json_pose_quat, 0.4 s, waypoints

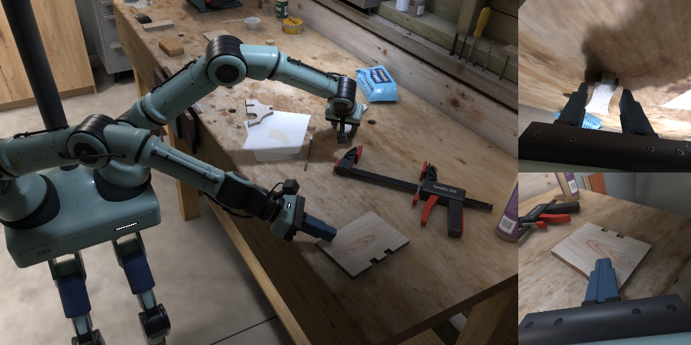R 419 460 37, 54 74 -40, 81 -59 0, 0. L 62 753 24, -42 45 -79, -73 -68 0, 47. Camera 964 23 744, -70 35 -62, 44 90 0
{"right": {"position": [0.419, 0.460, 0.037], "rotation": [0.245, -0.747, -0.379, -0.487], "gripper": 0.000}, "left": {"position": [0.062, 0.753, 0.024], "rotation": [0.131, -0.868, 0.376, 0.297], "gripper": 0.047}}

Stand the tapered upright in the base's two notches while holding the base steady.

{"left": {"position": [0.063, 0.753, 0.018], "rotation": [0.130, -0.866, 0.379, 0.300]}}
